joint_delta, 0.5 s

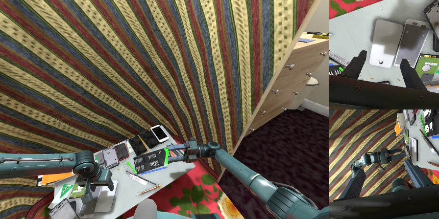R joints 24 26 -37 62 132 -73 -19, 456 -77 427, 1 100 -1, 0 -1 -100, 80. L joints 79 47 -122 104 69 -53 61, 381 231 342, 0 -1 -100, 9 100 -1, 69. Torso joints 13. Base. Camera 115 -10 954, 79 -9 -61, -12 -99 0

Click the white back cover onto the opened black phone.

L538528515547525458493501 B500500500
